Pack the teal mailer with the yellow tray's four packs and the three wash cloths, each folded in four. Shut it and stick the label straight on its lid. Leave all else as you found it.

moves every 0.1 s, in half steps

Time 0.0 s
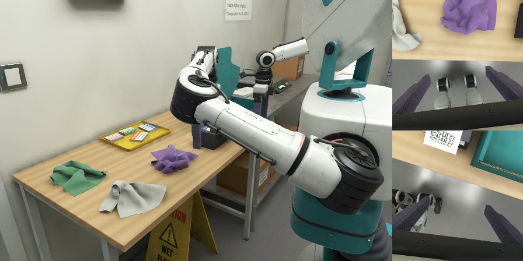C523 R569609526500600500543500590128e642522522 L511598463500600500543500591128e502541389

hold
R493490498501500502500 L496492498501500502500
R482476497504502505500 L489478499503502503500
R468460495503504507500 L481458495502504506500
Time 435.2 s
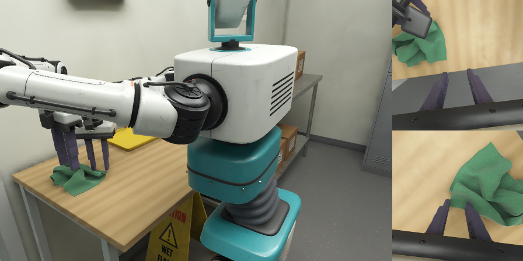C523 R415632474500600500400500495036e487557496 L411603429500600500582500443044e422523356

R500520500
R500514500
R500510500
R500508500500500500497
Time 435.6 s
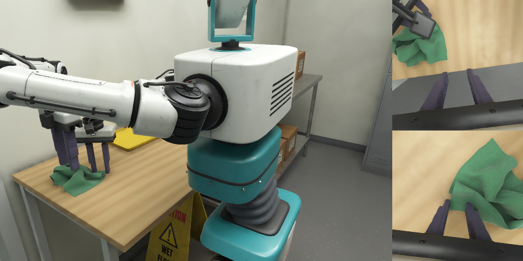C523 R415635474500600500400500495036e487558496 L411603429500600500582500443044e422523356

R500508500500500500496
R500506500500502500509
hold
hold
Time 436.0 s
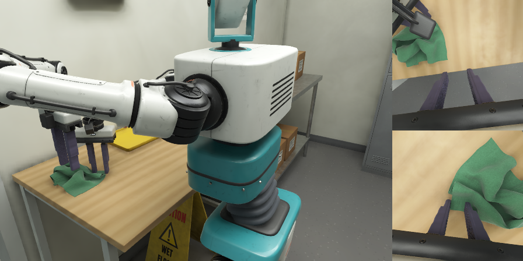C523 R415635474499600500400499495032e487558496 L411603429500600500582500443044e422523356

hold
hold
hold
hold
R503506500499498498495
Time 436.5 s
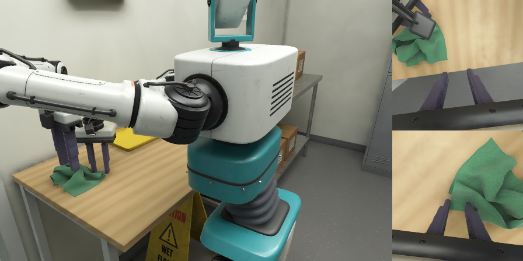C523 R415635474499600500400499495035e487558496 L411603429500600500582500443044e422523356

hold
hold
hold
R501506502502500499494
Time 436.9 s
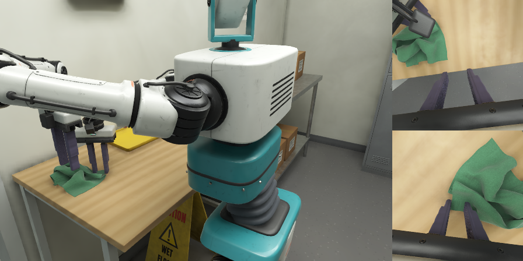C523 R415635474499600500400499495024e487558496 L411603429500600500582500443044e422523356

hold
hold
hold
R503508500499502498495
hold
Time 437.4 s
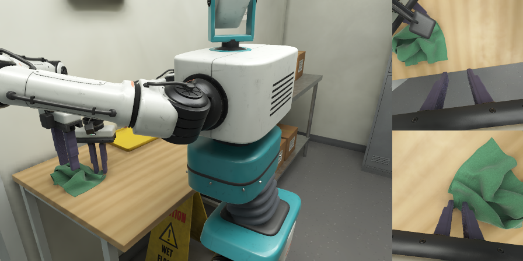C523 R415635474499600500400499495019e487558496 L411603429500600500582500443044e422523356

hold
hold
R503506500502500499495
hold
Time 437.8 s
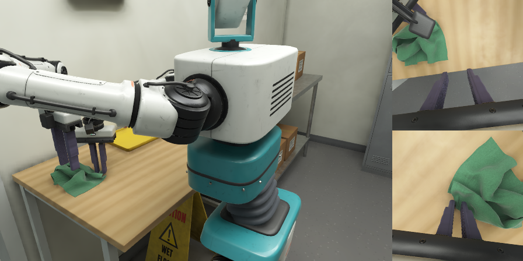C523 R415635474499600500400499496014e487558496 L411603429500600500582500443044e422523356

hold
hold
R501508502499498498495
hold
R503506500502500499500
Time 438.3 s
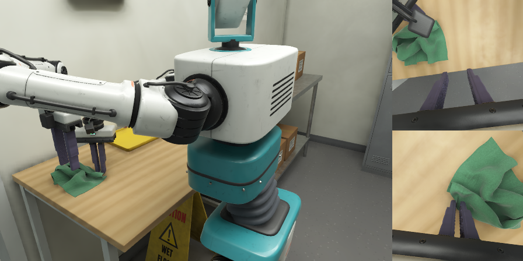C523 R415635474499600499400499495009e487558496 L411603429500600500582500443044e422523356

hold
R503508500502500499497
hold
R503506500499500498504
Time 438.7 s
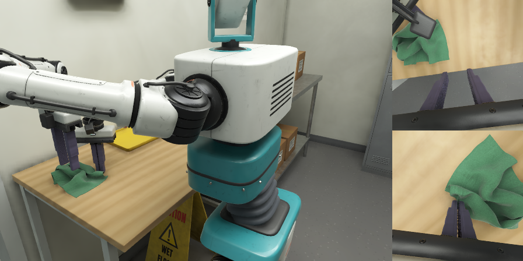C523 R415635474499600500400499495003e487558496 L411603429500600500582500443044e422523356

hold
R502508499500500497495
R502506499502500499500
hold
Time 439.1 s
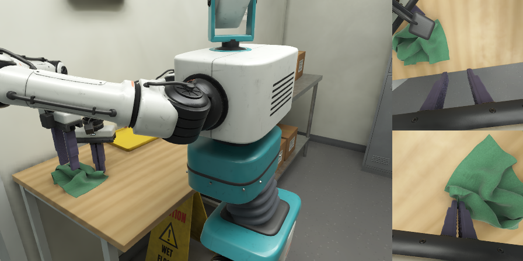C523 R415635474500600500400500495002e487558496 L411603429500600500582500443044e422523356

R501508502
hold
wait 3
R501498502 L498504501
R504488502 L495510504
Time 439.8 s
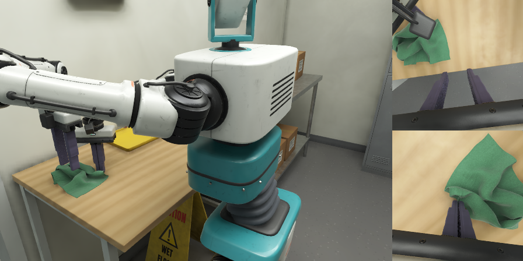C523 R415635474500600500400500495002e487558496 L411603429500600500582500443044e422523356

R508476504500504500500 L492520509
R515468509500508500500 L491526515500502500500
R520472515499514498500 L489530519e493508523
R527482517499516498500 L488532520e494504528
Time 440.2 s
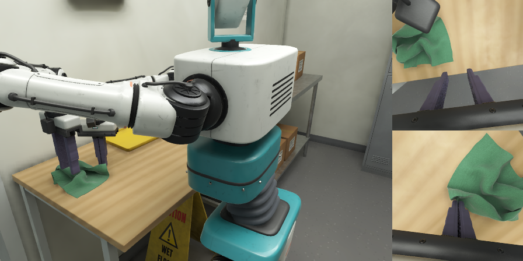C523 R418629476500600500400500501002e488556502 L409608432500600500582499443044e421525360

R529486517500518500500 L488534523500502500500
R531486519500518500500 L488534523
R531486519499518498500 L488534523501502502500
R528488519499518498500 L488534523
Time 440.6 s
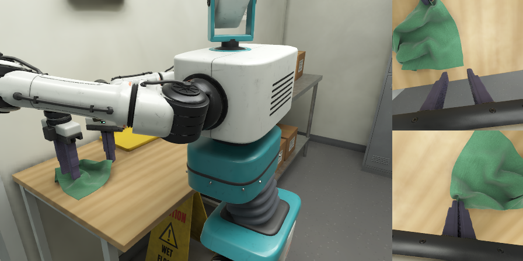C523 R424626480499600500401499513002e493556512 L407615436501600499581499442044e420528366

R528488519499518498500e520492535 L488534523
R528488519499516498500 L489532522500502500500
R523490515500514500500 L491526518
R518492509502510499500 L493518513
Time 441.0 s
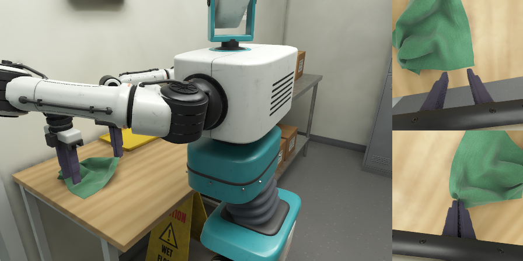C523 R430624483500600500403500526002e497555519 L404622441500600499580499441044e419532372

L495510507
hold
L500500500
hold
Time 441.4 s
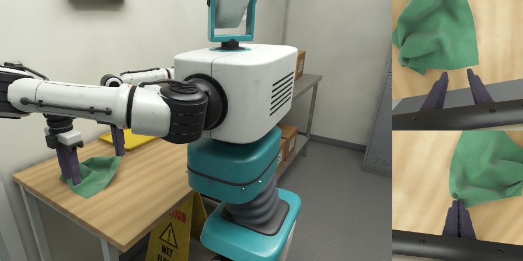C523 R432623484500600500404500529002e498554520 L403624443500600500580500440044e419533373

L502500499500500500497
L506506498
L510512497
L519518495500498500500
